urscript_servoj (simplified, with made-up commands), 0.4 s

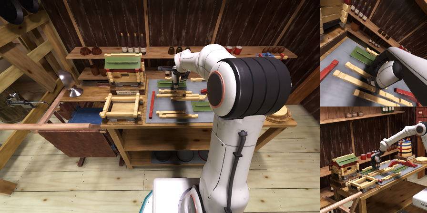R joints -4 17 101 -21 30 12, 713 47 66, -1 -1 -100, 100 -9 0, 26, tips 21 43 177, 33 90 178, 9 90 177, -14 57 94, -30 56 84. Torso joints 369. Base. Camera 21 156 634, 67 -1 -74, -1 -100 0
servoj([-0.0758, 0.2913, 1.7693, -0.3735, 0.5301, 0.2114])
rq_move(207)
set_thumb([0.021, 0.043, 0.177])
set_index([0.033, 0.090, 0.178])
set_middle([0.009, 0.090, 0.177])
set_ring([-0.014, 0.057, 0.094])
set_little([-0.030, 0.056, 0.084])
set_torso([0.369])
set_base([0.000, 0.000, 0.0000])

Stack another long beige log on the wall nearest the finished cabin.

servoj([-0.0774, 0.3106, 1.7851, -0.3849, 0.4893, 0.2473])
set_index([0.033, 0.089, 0.178])
set_base([0.000, 0.000, 0.0003])
